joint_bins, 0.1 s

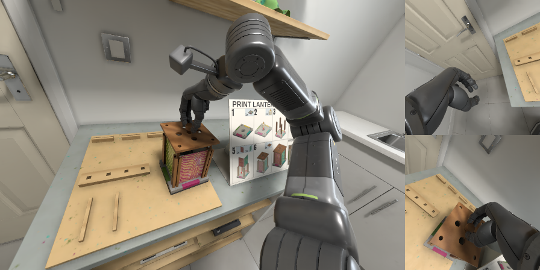R joints 153 70 -93 125 93 -101 65, 412 -302 208, 1 0 -100, 97 -24 1, 17, tips 15 30 124, 24 62 125, 6 61 125, -10 43 56, -22 42 51. L joints 150 45 -90 117 98 -92 72, 438 143 232, 0 0 -100, -100 0 0, 15, tips 15 -32 124, 24 -61 125, 6 -62 125, -10 -40 66, -21 -39 59. Torso joints 131. Base. Head -46 24. Camera 185 -68 400, 51 -66 -55, -70 -69 18

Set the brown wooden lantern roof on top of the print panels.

128 128 128 128 128 128 128 6 128 128 128 128 128 128 128 128 128 128 128 128 128 128 128 128 128 128 128 128 128 128 39 128 128 128 128 128 128 128 128 128 128 128 128 128 128 128 128 128 128 128 128 128
